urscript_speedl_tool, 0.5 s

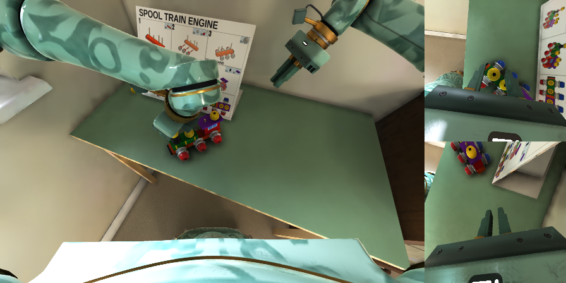R 203 287 391, -50 86 -10, -19 0 98, 13. L -118 322 237, -44 86 25, 48 -1 88, 42. Base. Camera 447, 0 86 51, 100 0 0

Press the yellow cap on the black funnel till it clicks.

speedl(in_tool([0.000, 0.000, 0.000, 0.00, 0.00, 0.00]), a=5) # right
rq_move(225) # right
speedl(in_tool([0.001, 0.001, -0.002, 0.00, 0.00, 0.00]), a=5) # left
rq_move(224) # left
set_base([0.000, 0.000, 0.000])
